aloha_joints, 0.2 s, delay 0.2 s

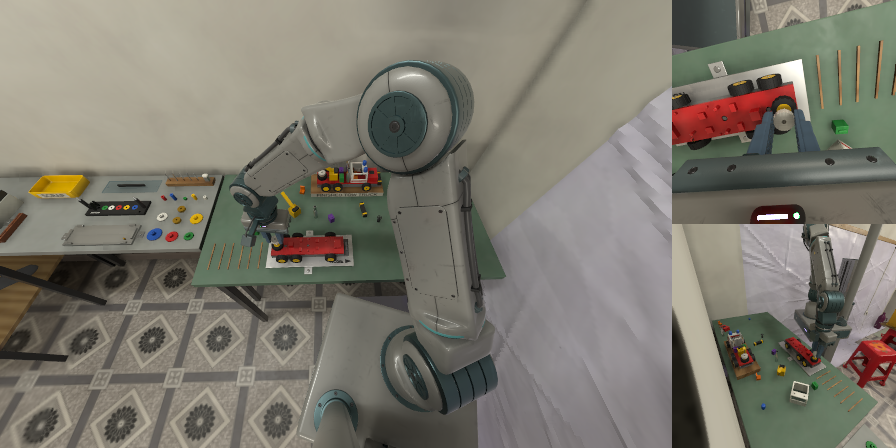R joints -37 32 37 110 -26 45 -103, 258 442 88, 0 0 -100, -19 98 0, 24. Torso joints 458. Base. Camera -9 187 675, 52 14 -84, 28 -96 1
[-0.638, 0.562, 0.640, 1.925, -0.461, 0.789, -1.802, 0.22, 0.458, 0.000, 0.000, 0.000]

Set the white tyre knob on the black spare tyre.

[-0.643, 0.568, 0.637, 1.925, -0.466, 0.784, -1.797, 0.00, 0.458, 0.000, 0.000, 0.000]
